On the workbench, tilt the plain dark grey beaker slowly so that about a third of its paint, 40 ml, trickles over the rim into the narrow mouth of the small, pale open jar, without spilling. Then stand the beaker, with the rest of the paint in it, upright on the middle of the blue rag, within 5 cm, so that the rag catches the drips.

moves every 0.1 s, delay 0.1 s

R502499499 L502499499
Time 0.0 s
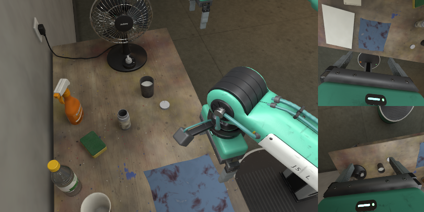C554 R536643455500600500526500403110e607609512 L529631307500600500473500596110e601591249

R501499499
R500499497499501500500
R498501494498502501500
R497502492497504501500
R495504489496506501500
R492505486494507501500e491505496
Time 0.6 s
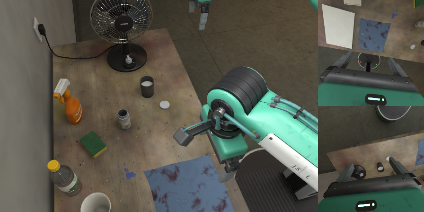C554 R535644453500600498523498403110e606609512 L529631307500600500473500596110e601591249

R490507483493508501500e490508495 Le497502503
R489508480491510501500e490508496
R488509477490512500500e490509494 Le498502502
R487510476489514499500e489513493
R486511474487515499500e489513493
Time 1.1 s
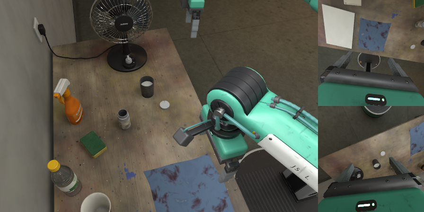C554 R529649444497599484506484401110e602613509 L529631307500600500473500596110e601591249

R485512472485517498500e490516493
R484512473485518497500e489517492
R484514472484520496500e490519492
R484514473483521495500e493521493
R483514474481522493500e493524492
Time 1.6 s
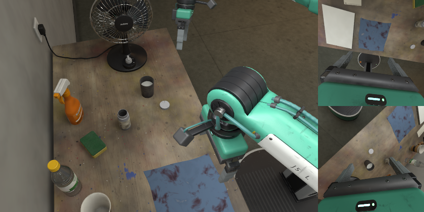C554 R520656429494591460473460412110e598621506 L529631307500600500473500596110e601591249

R483514477480523491500e496526493
R483515481481523490500e498527493
R483515485481524490500e500528493
R483516489481525489500e503528494
R483517494480525487500e505529494
